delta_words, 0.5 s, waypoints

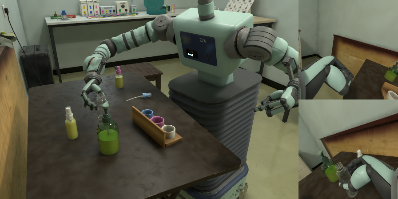R -181 396 772, 64 47 -61, -72 8 -69, 25, tips 13 19 104, 18 57 105, 3 57 105. L 299 329 598, -83 52 19, 25 4 97, 0, tips 18 -37 68, 14 -40 105, 5 -37 63. Base. Camera 1235, 0 44 90, 100 1 0

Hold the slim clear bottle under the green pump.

R right 16 up 5 near 45 tipaway 17 tipleft 4 close 15t502526491i499482494m500491497 L left 128 up 9 away 7 tipnear 4 cw 18 tipleft 3t500499500i500499500m500500500 B500500500
